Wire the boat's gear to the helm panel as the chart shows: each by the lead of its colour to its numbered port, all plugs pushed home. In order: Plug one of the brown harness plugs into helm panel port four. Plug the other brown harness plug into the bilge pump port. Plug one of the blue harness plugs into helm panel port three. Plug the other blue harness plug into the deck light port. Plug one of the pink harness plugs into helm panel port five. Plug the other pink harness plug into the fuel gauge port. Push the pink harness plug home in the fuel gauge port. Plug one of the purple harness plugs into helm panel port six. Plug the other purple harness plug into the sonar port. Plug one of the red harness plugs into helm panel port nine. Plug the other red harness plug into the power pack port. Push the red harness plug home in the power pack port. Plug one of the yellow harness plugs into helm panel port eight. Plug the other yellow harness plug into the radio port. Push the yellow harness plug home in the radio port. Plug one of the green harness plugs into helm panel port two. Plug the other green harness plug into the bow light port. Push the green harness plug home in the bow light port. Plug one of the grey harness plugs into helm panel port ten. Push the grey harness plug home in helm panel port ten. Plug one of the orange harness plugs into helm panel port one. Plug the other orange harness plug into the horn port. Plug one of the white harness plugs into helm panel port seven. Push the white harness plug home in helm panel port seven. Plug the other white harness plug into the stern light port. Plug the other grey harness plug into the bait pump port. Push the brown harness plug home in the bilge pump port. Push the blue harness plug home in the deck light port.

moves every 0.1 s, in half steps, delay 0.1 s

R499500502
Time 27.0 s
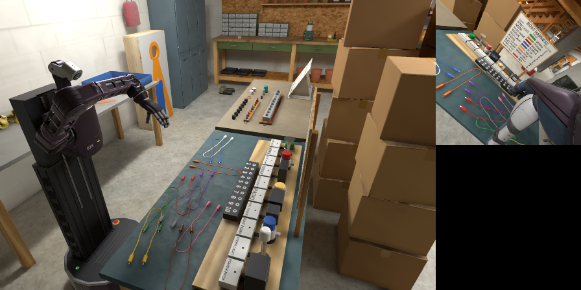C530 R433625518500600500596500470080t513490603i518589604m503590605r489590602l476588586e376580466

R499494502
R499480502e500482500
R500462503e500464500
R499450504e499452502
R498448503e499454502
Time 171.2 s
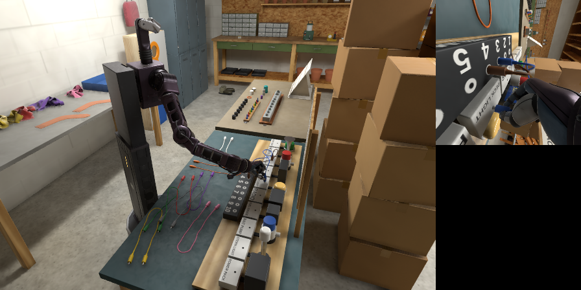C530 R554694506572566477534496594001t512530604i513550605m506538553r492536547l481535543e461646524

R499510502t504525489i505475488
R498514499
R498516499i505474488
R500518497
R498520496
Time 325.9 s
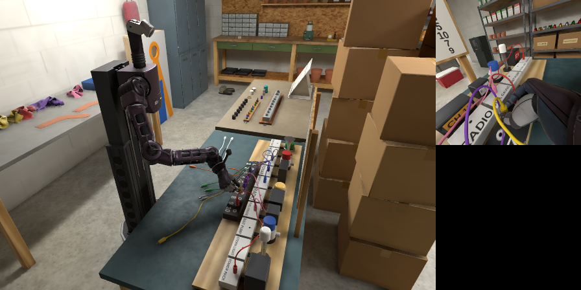C530 R523691482576564490483505402003t512527605i513549605m506538554r491536548l482535543e429652498

R499514512
R491508496e494496491
R483502486
R481498479
R480498480
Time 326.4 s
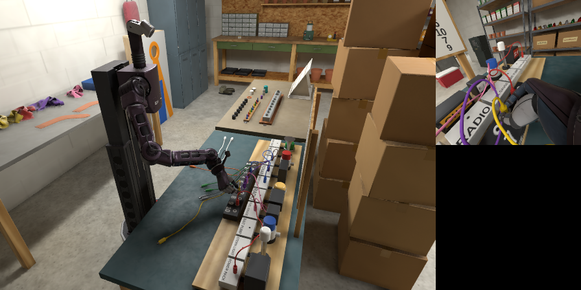C530 R521693480576564490483506402003t512527605i513549605m506538554r491536548l482535543e427651496

R479498478
R479498478
R479500478
R480498480
R480498480
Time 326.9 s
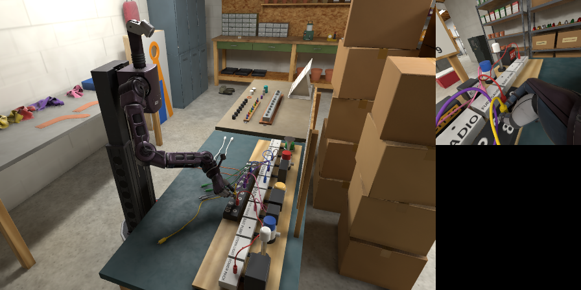C530 R515693474576564490483506402003t512527605i513549605m506538554r491536548l482535543e421649492

R481498482
R488498486
R495498497
R504498508
R511494515
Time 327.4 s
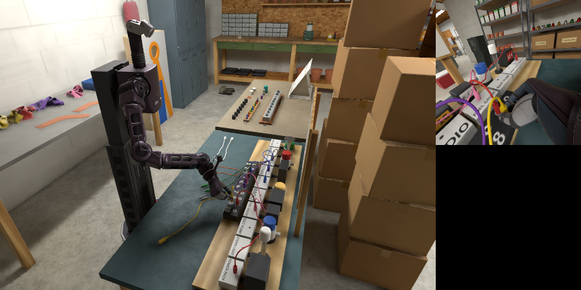C530 R513692472576564490483506402003t512527605i513549605m506538554r491536548l482535543e419649491

R520488517
R530482516
R539482521
R541486525e540498516
R526492519e527496510
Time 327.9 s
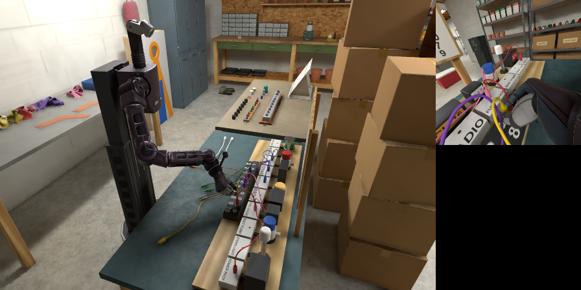C530 R521689476576564491483506402003t512527605i513549605m506538554r491536548l482535543e426649494

Re509498504
R499498502
hold
R498498503
R490506507502500501500
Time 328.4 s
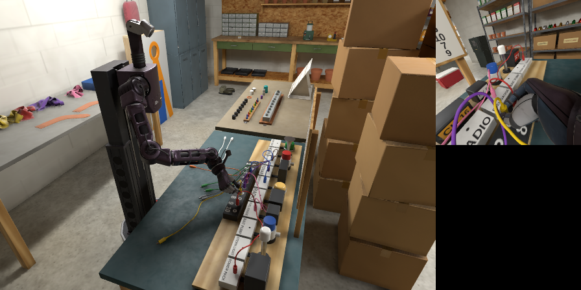C530 R522689477576564490483506402003t512527605i513549605m506538554r491536548l482535543e428649495

R480512510
R481516509502500501500
R488518506
R500512510
R507504515
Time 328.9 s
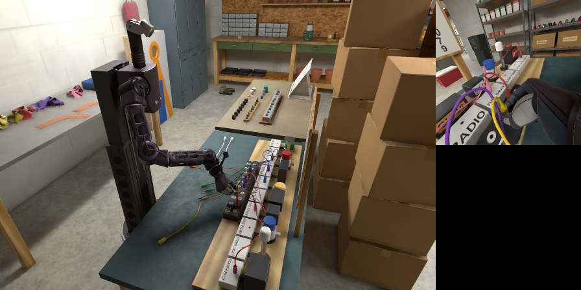C530 R519693479576565491483507402003t512527605i513549605m506538554r491536548l482535543e425651495

R511500515
R511498515
R510498514
R510498514
R511500515
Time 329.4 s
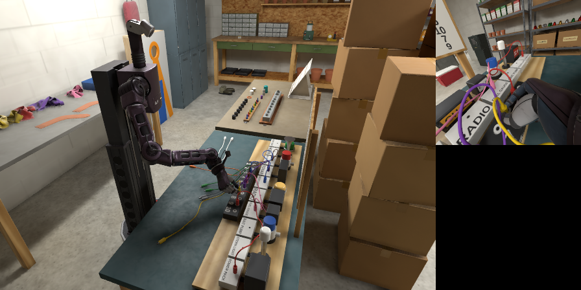C530 R522693482576565491483507402003t512527605i513549605m506538554r491536548l482535543e428652498

R511498515
R511498515
R510498514
R506498509
hold
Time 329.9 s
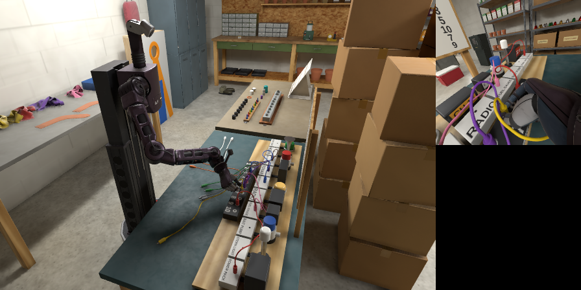C530 R525693485576565491483507402003t512527605i513549605m506538554r491536548l482535543e431653500

R495496497
R490494490
R490488483
R495482477
R494482471e493482475
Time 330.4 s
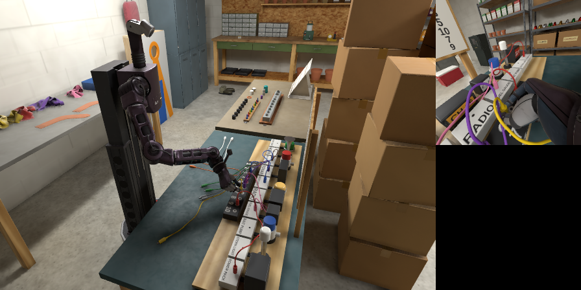C530 R523691482576565491483507402003t512527605i513549605m506538554r491536548l482535543e429651498

R492486467
R493492478
R496496492
hold
hold
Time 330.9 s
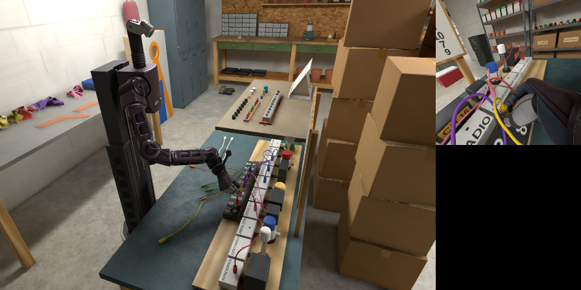C530 R522689477576565491483507402003t512527605i513549605m506538554r491536548l482535543e428649494

R498508503
R496518502498500499500
R498520503
R498514503
R500510503
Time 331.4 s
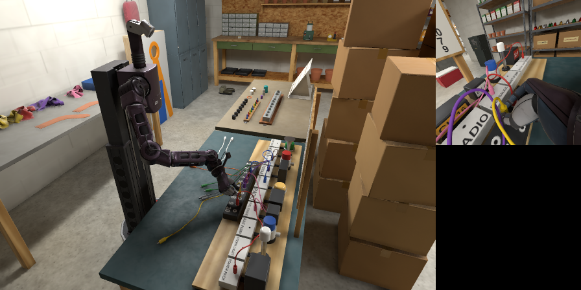C530 R522693477576564491483507402003t512527605i513549605m506538554r491536548l482535543e428650496

R499508502
hold
hold
hold
R500506503t501510497i501490497
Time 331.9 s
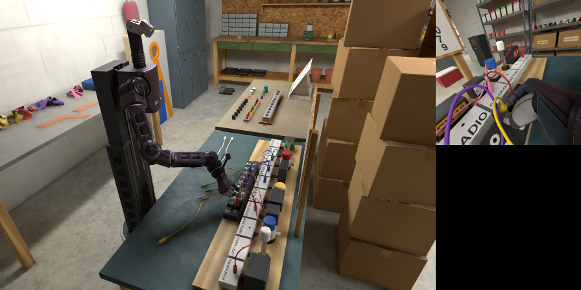C530 R522694477576564491483507402003t512527605i513549605m506538554r491536548l482535543e428651496

R500510503t501513496i502487496
R499514504t502515495i503485495
R499516504t502518494i503482493m500500499
R501518506t502521492i503480491l500500499
R502518504t502524490i503477489
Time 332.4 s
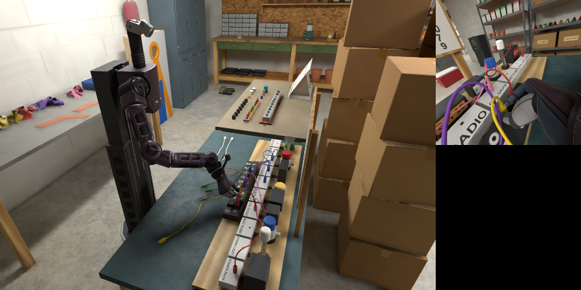C530 R522695477577564491483506402002t514528605i514548606m506538553r491536548l482535543e428652497

R503518507t502526489i504475487r500500499
R504516505t502528487i504473485
hold
R501512506
hold
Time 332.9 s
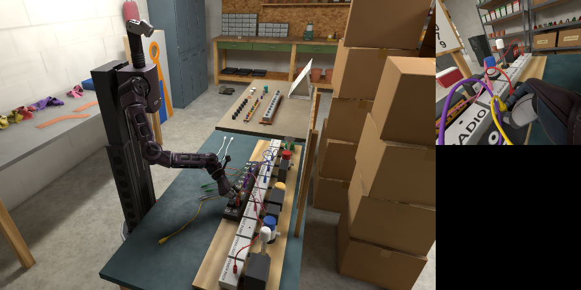C530 R522696477577564490483506402002t514528604i514548606m506538553r491536547l482535542e428652498

hold
R500504503t502525489i504475487m500500501r500500501l500500501
R499498502t500512495i501489494m500499504r500499503l501499503
R499498502t499497499i499505499m499499508r500498507l501498506
Rt499491500i499510500m499500505r500499505l500499504
Rt499491501i499511501m500500503
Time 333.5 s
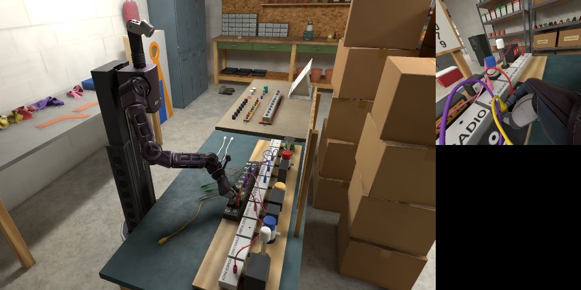C530 R522696477576564491483507402004t513527604i513551605m505536558r491534552l482533547e428652497

Rt500492501m500500502r500500502l500500501
Rt500497500i500503500m500500502r500499502l500500501
Rt501500500i500501500m500500502r500500502l500500501
Rt500501500m500500502r500500501l500500501
R497496500t500499500i500502500
R486484502i500503500l501500501
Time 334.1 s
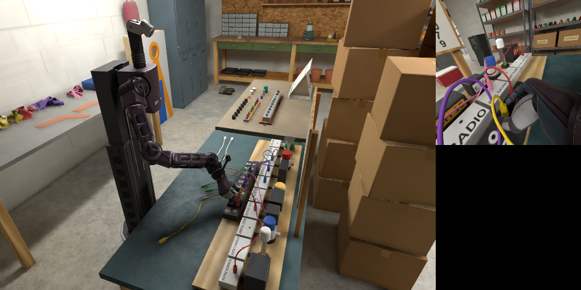C530 R522696477576564491483507402015t513519605i513559605m505536562r491534555l481533549e428652497

R470472504
R457460506
R451452507i499500500e451490472
R452442495500496503500i500499500
R458440480501494508500
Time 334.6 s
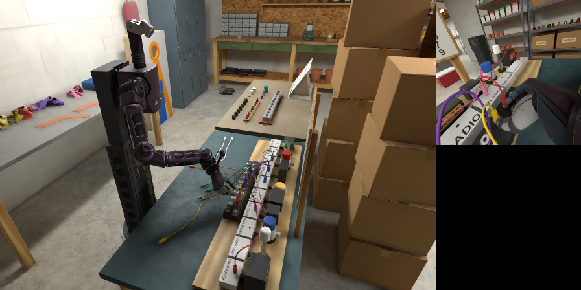C530 R513687478576564491483507402018t512518604i512561605m505537563r491534555l482533550e417649490

R457456467502488518500
R453476462502482528500
R452492464501480533500e468430452
R454498465500480534500e476430458
R457500467498478533500
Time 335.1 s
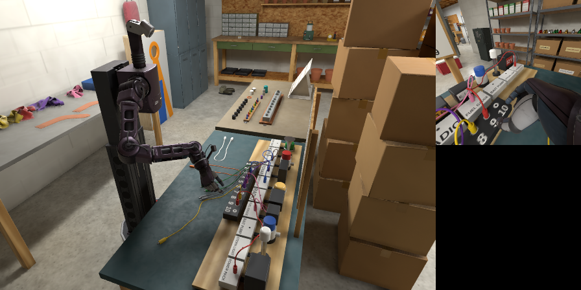C530 R501680470562579501495505400018t512518604i513561605m505537563r491534555l482533550e409633479

R460500469498478533500
R462502471498480533500
R464502472496480534500
R464504472494480535500
R465502473494480533500
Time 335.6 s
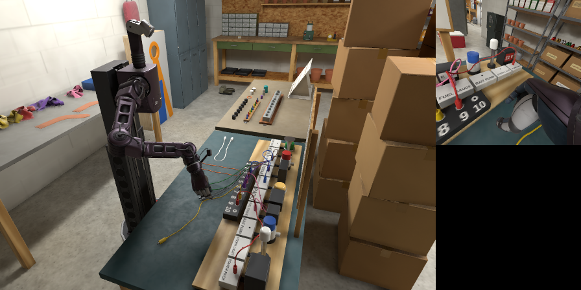C530 R490682462535593508512504401018t512518604i513561605m505537563r491534555l482533550e406623474

R466502476494480533500
R466504476491480533500
R466504476490480532500
R466504476488480533500
R466504476488480533500
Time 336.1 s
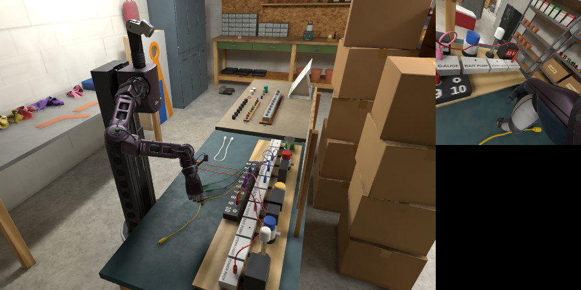C530 R480683455506600505528503404018t512518604i513561605m505537563r491534555l482533550e405619473

R466504476487480532500
R464504474485480531500
R465504477484480530500
R465506477484480530500
R463508476482480529500
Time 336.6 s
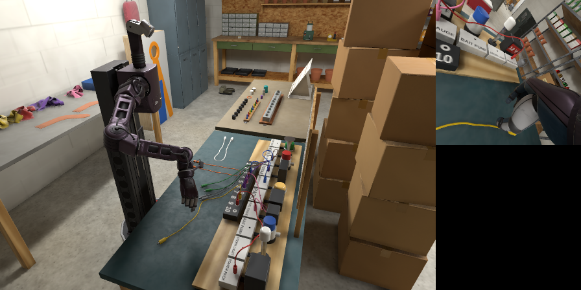C530 R470684448478597491544502410018t512518604i513561605m505537563r491534555l482533550e404618472

R461512475482482529500
R460516474480482528500
R460522474480480528500
R459528475479480527500
R460534477481482523500
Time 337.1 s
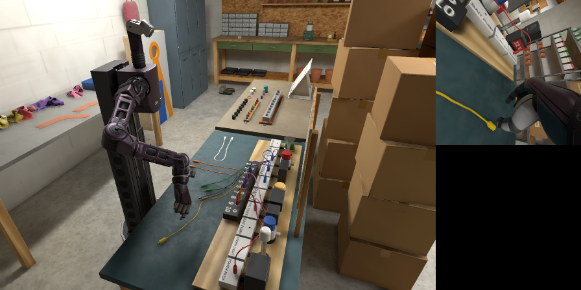C530 R459688440458586470559501419018t512518604i513561605m505537563r491534555l482533550e403618473

R466538478482484519500
R471540482488490514500
R475538487493494507500
R483524493
hold
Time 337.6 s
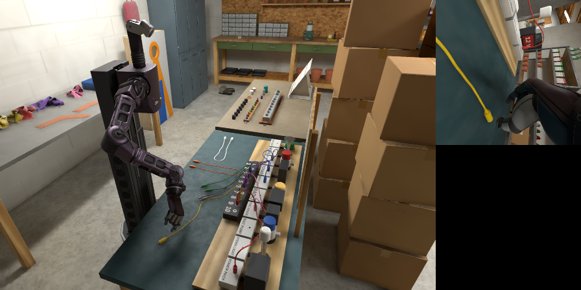C530 R451698434451576457567500426018t512518604i513561605m505537563r491534555l482533550e402622474

hold
hold
hold
R491518491499500502500t500501500i500498500
R481536482t501506499i501494499m500500499r500500499
R480544480t500501500i500499500m500500499r500500501
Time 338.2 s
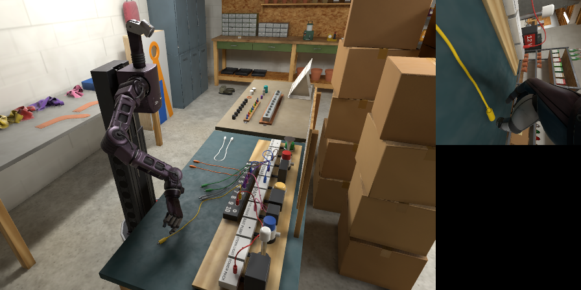C530 R449701433451575456567500426017t513518604i513560605m505537563r491534555l482533550e403624474

R483536483t500504500i500496500m499500500
R487530491i499497500m500500501
R492522494t500503500i500496500
R498512499t500504500i500495500
Rr500500499
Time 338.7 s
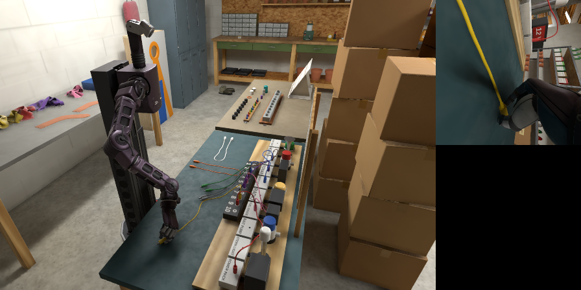C530 R446709429451575456567500426009t512523604i513554605m505536563r491534556l482533550e403628476

R500502503t500504500i500495500
Rt500504500i501494500
Rt500504500i501493499
Rt500504500i501492499
Rt500502499i501493498
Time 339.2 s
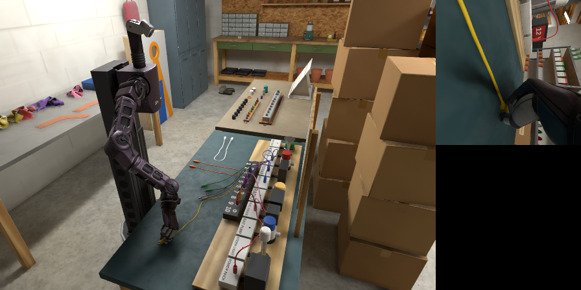C530 R446708429451575456567500426004t512528605i513552606m505537563r491534555l482533550e403628476

Rt501508497i502487496m500500498r500500499l500500499
Rt502514495i504482493m500500497r500500497l500500498
Rt502516494i504481492
Rm500500497l501500498
Rm500500497r500500498l501500498
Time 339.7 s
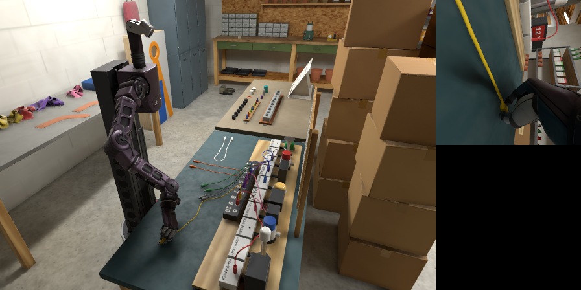C530 R446707428451575455567499425001t512530604i519549606m505537560r492534553l482533548e403628476

R501512508503500500500t504515495i496483493r500500498
Rt507515495m500500497r500500498l500500498
Rt510515495r500500498l500500498
Ri502484494m500500497r500500498
hold
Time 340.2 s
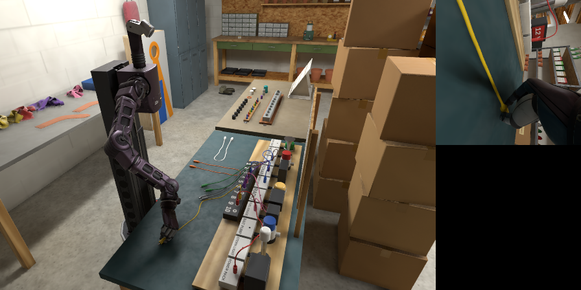C530 R446708429451575456567499425002t513528604i513549606m505537556r492534550l482533545e403628476

Rt503513496i501488496l500500499
Rt499504499i499496499m500500501l500501500
Rt498499500i499501500r500500501l500500501
Rt500496500i500502499l500500501
Rt500495500i499505500
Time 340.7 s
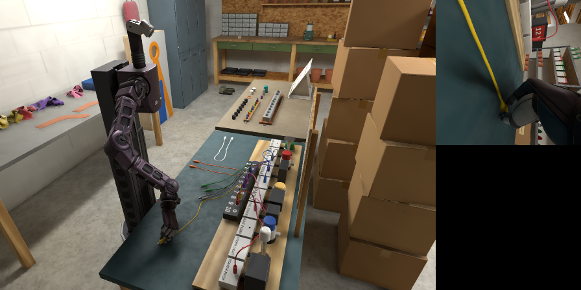C530 R446708429451575456567500425005t513526605i513550606m505537555r492533550l482534545e403628476

Rt500494500i499508500m500500502r500500502l500500501
Rt500494500i499508500l500500502
Rt501495500i500508500l500500503
Rm500500502r500500502
Ri500504500
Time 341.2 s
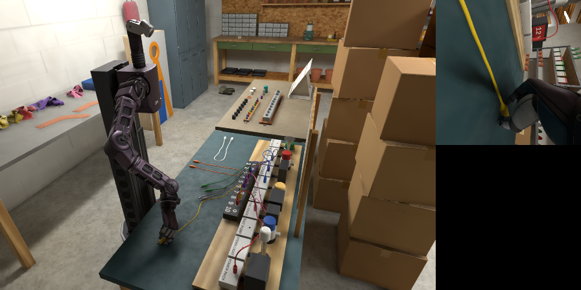C530 R446709429451575456567500425014t512520604i512558605m506537557r492533552l482533547e403628476

Rt501504500i500498500m500500505r500500503l501499502
Ri500496500
Rt501505500
Rt501505500i501495500
Ri501495500
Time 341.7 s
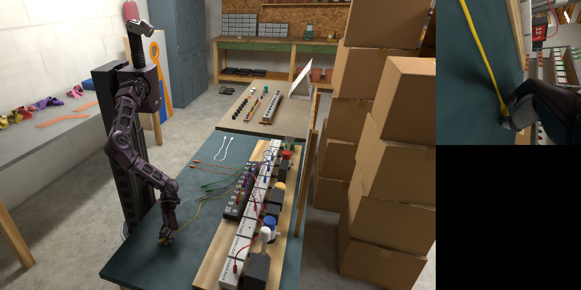C530 R446709429451575456567500425011t512523604i512557605m506536562r492533555l482532550e403628476

Rt501504500i501494500
Rt501504500i501494500
Rt501504500i501493499
Rt500504500i501492499
Rt500504500i501492499
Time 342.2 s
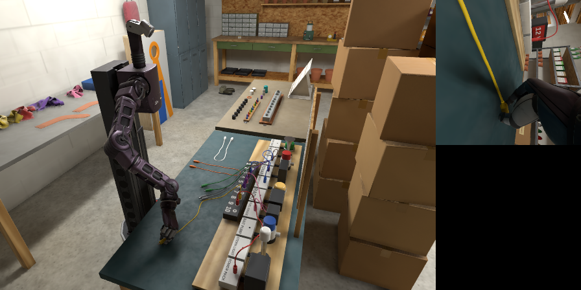C530 R446708429451575456567499425004t512528605i513552606m506537562r492533555l482532550e403628476

Rt501505498i501492498
Rt501511496i502487495m500500497r500501498l500501498
Rt502516493i503482492r500500497l500500498
hold
Rt502516494i503482493m500500497r500500498l501500498
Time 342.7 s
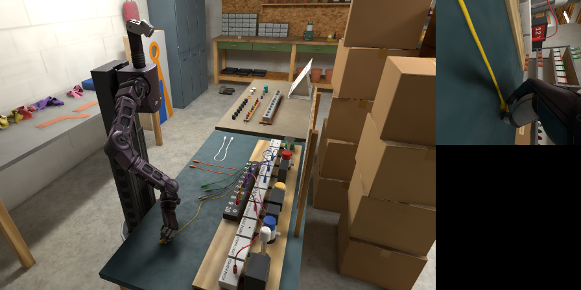C530 R446709429451575456567499425001t513530604i513551606m506537560r492534553l482533548e403628476

Rr500500498
Rm500500497r500500498l501501498
hold
Rm500500497r500500498l500500498
hold
hold
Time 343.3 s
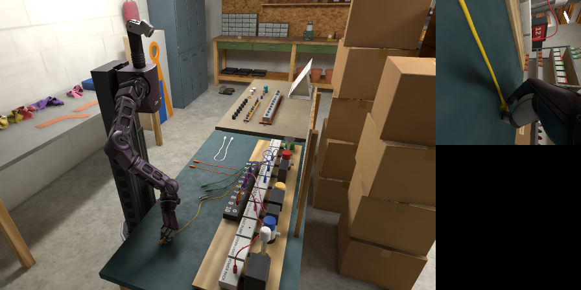C530 R446708429451575456567499425001t513530604i513551606m506537555r492533549l482533545e403628476

R502484504m500501498r500501499l500501499
R505464506
R517438510505502496500t501513496i503485495r499501499l500501499
R530422516510504490500t501508498i502489497
R547418526514506483500t501508498i502490497r500501499l500501499
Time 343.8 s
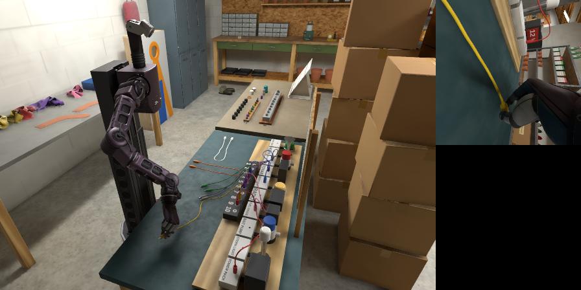C530 R449698431453578459566500425002t513529604i514550606m506538553r491534548l482534544e401621473

R562424534518508478500t501510497i501489496r500501499
R575438539520510475500t501512496i501488495r500501499
R585454543521510473500t501511497i501489497r500501499
R588470548521510473500t501508498i501492498r500501500e534514504
R590478549523510472500t501509497i501491497e539522508
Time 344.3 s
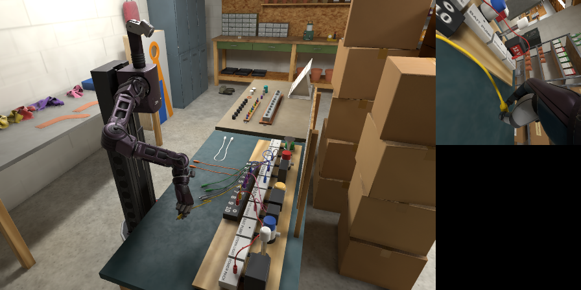C530 R471684442471593479559500419003t513529604i513551606m506538553r492536547l482535543e405618473

R587484547521510471500t501510497i502489496
R584486545522510469500t501512496i502487495
R582486546520510468500t502514495i503486495
R581486545519510470500t502515494i503485494
R581486545518510468500t502517494i503483494
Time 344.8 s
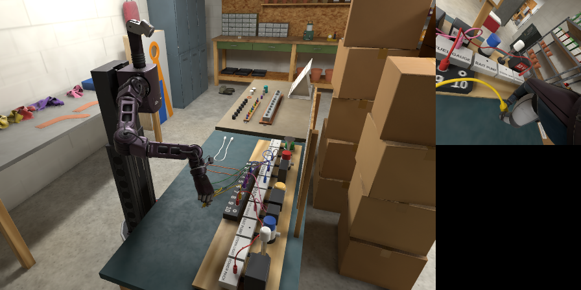C530 R492681453494600497552501414002t513529604i514550606m506538553r492536547l482535543e415625476

R581486545519510467500i502483493
R582486546517510466500
R582488546516510467500
R584488548516510467500
R587488550516510467500e545524530
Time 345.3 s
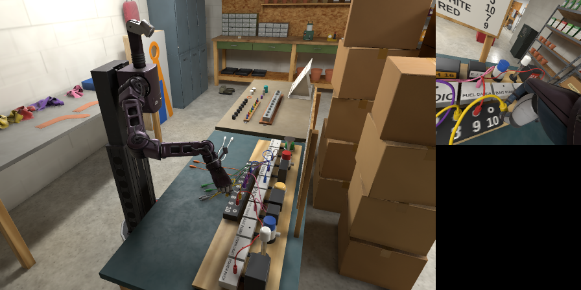C530 R514678465523597512544501410002t512529604i515550606m506538553r492536547l482535543e425633482

R589486551514510466500
R591488552513510468500t504516494
R589500551512508469500
R583514549511508471500
R565536539507506476500
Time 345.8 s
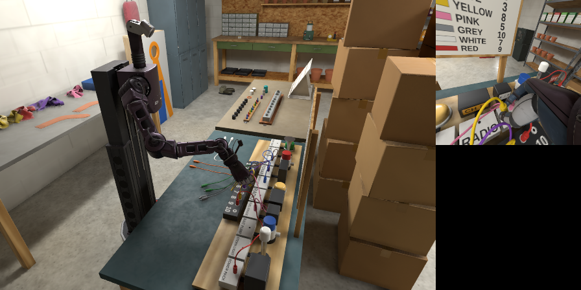C530 R538677477549585520537501407002t512529604i515550606m506538553r492536547l482535543e439639493

R548550529506506482500t502516494i502482493
R527552517
R512544511
R504528505
R500514503t504514496i497486494
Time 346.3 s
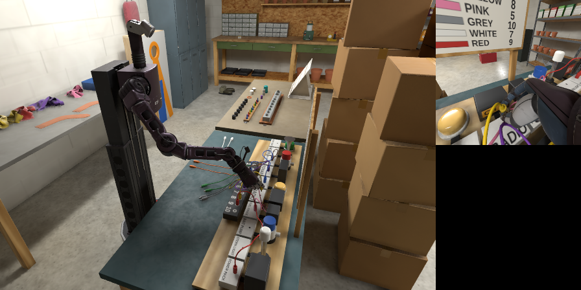C530 R546688482556580521534501406000t509530604i519548606m506538553r492536547l482535543e446644502

Rt504508498i495491497
Rt504507498i496492497
hold
Rt504509498i501490497m500500501l500500501
Rr500500501
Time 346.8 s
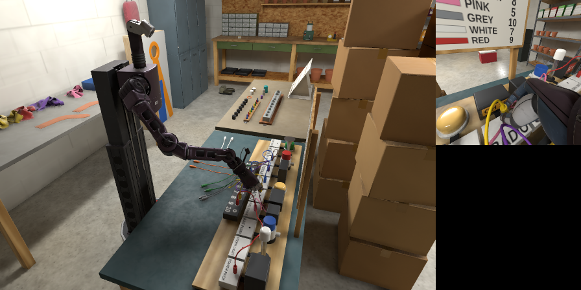C530 R546689482556580521534500406003t510528605i513550606m506538553r492536547l482535543e447644503

hold
hold
R500502503504500501500
R502506504509500501500
R504510505513498502500
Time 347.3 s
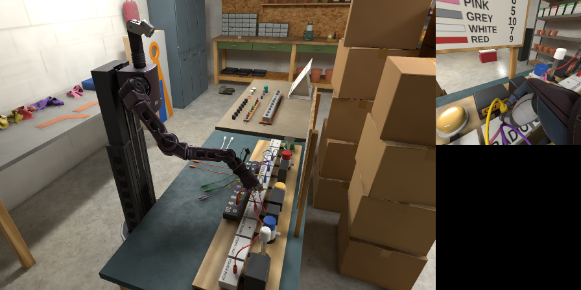C530 R546689482555580523534503406003t511528605i513550606m506538554r492536548l482535544e447643503

R504510505512498504500
R502508504510500503500
R502510504506500502500
R500510503
R499508502
